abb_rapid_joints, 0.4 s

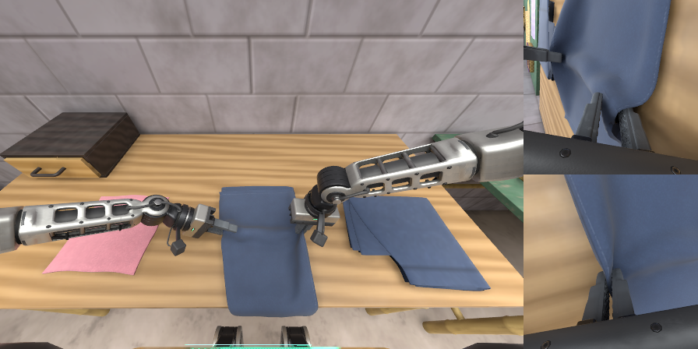R joints 88 38 -122 117 -106 53 82, 340 -113 850, 0 16 -99, 0 99 16, 6. L joints 55 57 -100 104 -47 27 -2, 342 93 838, 1 -83 -56, -1 56 -83, 22. Torso joints 463. Base. Head 0 48. Camera 119 0 1335, 67 0 -74, 0 -100 0
T_ROB_R: MoveAbsJ [87.8,38.3,-121.5,116.7,-106.3,53.0,82.3], vmax, fine, tool0;
T_ROB_R: g_MoveTo 5.9;
T_ROB_L: MoveAbsJ [55.4,56.6,-99.5,103.7,-47.1,27.1,-1.8], vmax, fine, tool0;
T_ROB_L: g_MoveTo 22.1;
Set_torso [463.4];
Set_base [0.0,0.0,0.0];
Set_head [0.1,48.1];

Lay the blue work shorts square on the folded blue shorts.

T_ROB_R: g_MoveTo 4.9;
T_ROB_L: MoveAbsJ [60.6,56.6,-105.3,104.8,-50.1,25.1,2.6], vmax, fine, tool0;
T_ROB_L: g_MoveTo 6.4;
